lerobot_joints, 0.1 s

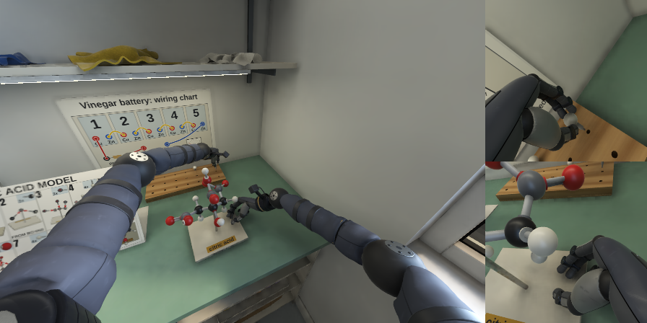R joints 71 -5 -94 51 119 -40 9, 511 231 36, -57 45 -68, 72 68 -15, 22, tips 15 28 124, 24 65 125, 6 65 125, -10 41 66, -22 39 60. L joints 89 38 -118 43 73 -25 44, 779 459 85, 23 12 -97, -93 -25 -26, 14, tips 15 -32 125, 25 -61 126, 7 -62 125, -10 -42 56, -22 -42 51. Torso joints 709. Base. Head 22 33. Camera 129 31 591, 78 31 -54, 37 -93 0
{"right_j1.pos": 70.7, "right_j2.pos": -4.7, "right_j3.pos": -93.9, "right_j4.pos": 50.6, "right_j5.pos": 119.3, "right_j6.pos": -39.8, "right_j7.pos": 8.9, "right_grip.pos": 22, "right_thumb_x.pos": 15.1, "right_thumb_y.pos": 28.4, "right_thumb_z.pos": 124.2, "right_index_x.pos": 24.0, "right_index_y.pos": 64.9, "right_index_z.pos": 125.4, "right_middle_x.pos": 6.3, "right_middle_y.pos": 65.0, "right_middle_z.pos": 124.6, "right_ring_x.pos": -9.7, "right_ring_y.pos": 40.6, "right_ring_z.pos": 65.9, "right_little_x.pos": -21.5, "right_little_y.pos": 39.1, "right_little_z.pos": 59.9, "left_j1.pos": 88.7, "left_j2.pos": 38.0, "left_j3.pos": -118.2, "left_j4.pos": 43.0, "left_j5.pos": 73.0, "left_j6.pos": -24.7, "left_j7.pos": 44.3, "left_grip.pos": 15, "left_thumb_x.pos": 14.9, "left_thumb_y.pos": -32.3, "left_thumb_z.pos": 124.5, "left_index_x.pos": 24.6, "left_index_y.pos": -61.2, "left_index_z.pos": 125.9, "left_middle_x.pos": 6.7, "left_middle_y.pos": -62.0, "left_middle_z.pos": 125.5, "left_ring_x.pos": -10.2, "left_ring_y.pos": -42.2, "left_ring_z.pos": 56.0, "left_little_x.pos": -21.9, "left_little_y.pos": -41.7, "left_little_z.pos": 51.2, "t1.pos": 709.2, "forward.pos": 0.0, "left.pos": 0.0, "turn_left.pos": 0.0, "pan.pos": 21.9, "tilt.pos": 33.2}

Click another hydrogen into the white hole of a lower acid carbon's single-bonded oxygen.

{"right_j1.pos": 69.4, "right_j2.pos": -5.9, "right_j3.pos": -94.4, "right_j4.pos": 48.0, "right_j5.pos": 119.2, "right_j6.pos": -41.1, "right_j7.pos": 7.8, "right_grip.pos": 32, "right_thumb_x.pos": 15.1, "right_thumb_y.pos": 27.9, "right_thumb_z.pos": 124.5, "right_index_x.pos": 24.1, "right_index_y.pos": 65.0, "right_index_z.pos": 125.5, "right_middle_x.pos": 3.3, "right_middle_y.pos": 82.1, "right_middle_z.pos": 130.6, "right_ring_x.pos": -9.7, "right_ring_y.pos": 40.6, "right_ring_z.pos": 65.9, "right_little_x.pos": -21.3, "right_little_y.pos": 39.1, "right_little_z.pos": 60.0, "left_j1.pos": 88.0, "left_j2.pos": 39.8, "left_j3.pos": -114.1, "left_j4.pos": 42.4, "left_j5.pos": 82.8, "left_j6.pos": -23.1, "left_j7.pos": 30.2, "left_grip.pos": 0, "left_thumb_x.pos": 16.5, "left_thumb_y.pos": -42.1, "left_thumb_z.pos": 121.6, "left_index_x.pos": 23.5, "left_index_y.pos": -55.8, "left_index_z.pos": 124.4, "left_middle_x.pos": 6.3, "left_middle_y.pos": -57.8, "left_middle_z.pos": 124.1, "left_ring_x.pos": -10.2, "left_ring_y.pos": -43.2, "left_ring_z.pos": 55.6, "left_little_x.pos": -21.2, "left_little_y.pos": -41.2, "left_little_z.pos": 51.7, "t1.pos": 708.1, "forward.pos": 0.1, "left.pos": 0.0, "turn_left.pos": 0.0, "pan.pos": 21.8, "tilt.pos": 33.2}
